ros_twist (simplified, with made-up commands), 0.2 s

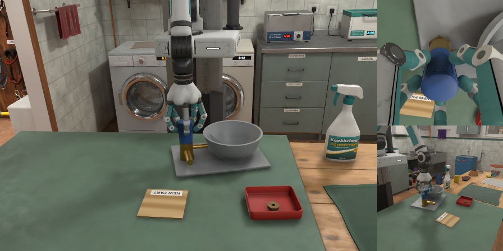R 517 97 127, 0 0 -100, 60 80 0, 50, tips 0 -33 146, 31 -10 146, 19 27 146, -19 27 146, -31 -10 146. Base. Camera 1451 334 568, -89 -22 -41, -22 98 -4

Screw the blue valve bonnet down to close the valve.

twist: {linear: {x: -0.001, y: -0.004, z: 0.000}, angular: {x: 0.00, y: 0.01, z: 1.96}}
gripper: {position: 0.050}
thumb: {thumb_x: 0.000, thumb_y: 0.000, thumb_z: 0.000}
index: {index_x: 0.000, index_y: 0.000, index_z: 0.000}
middle: {middle_x: 0.000, middle_y: 0.000, middle_z: 0.000}
ring: {ring_x: 0.000, ring_y: 0.000, ring_z: 0.000}
little: {little_x: 0.000, little_y: 0.000, little_z: 0.000}
cmd_vel: {linear: {x: 0.000, y: 0.000}, angular: {z: 0.00}}
